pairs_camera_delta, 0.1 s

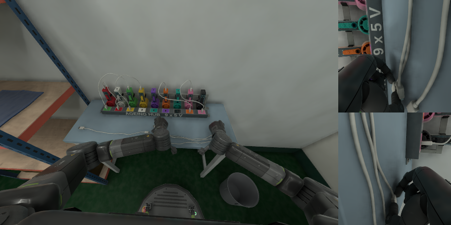R 301 114 664, 69 27 67, -32 -71 62, 4, tips 18 34 105, 19 60 107, 7 45 63, -10 43 56, -22 42 51. L -83 88 688, -61 15 77, -54 64 -55, 7, tips 17 -32 106, 19 -62 107, 6 -45 63, -10 -41 56, -22 -42 51. Base. Camera 580, 0 -65 -76

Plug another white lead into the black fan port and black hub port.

R: position x=+1 y=+1 z=+1 rotation rx=+0.3 ry=+0.8 rz=-0.8 grip=+1 thumb thumb_x=+1 thumb_y=-1 thumb_z=+2 index index_x=-1 index_y=+2 index_z=+1 middle middle_x=+0 middle_y=+0 middle_z=+1 ring ring_x=+0 ring_y=+0 ring_z=+0 little little_x=+1 little_y=-1 little_z=+1 | L: position x=+0 y=+1 z=+1 rotation rx=+0.8 ry=-0.9 rz=+0.2 grip=+1 thumb thumb_x=+1 thumb_y=+0 thumb_z=+1 index index_x=+0 index_y=-1 index_z=+0 middle middle_x=+0 middle_y=+0 middle_z=+0 ring ring_x=+0 ring_y=-1 ring_z=+0 little little_x=+0 little_y=+0 little_z=+0 | base forward=+0 left=+0 turn_left=+0.0
